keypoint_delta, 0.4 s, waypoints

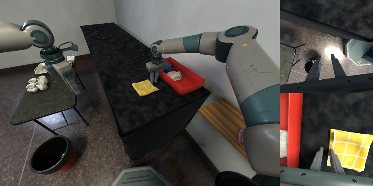R 107 499 603, 0 100 0, -90 0 -44, 24. L -330 362 368, 0 100 0, 80 0 -60, 34. Base. Head -6 46. Camera 524, 0 72 69, 100 0 0

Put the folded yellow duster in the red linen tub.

R510440505 B500500500 E500500
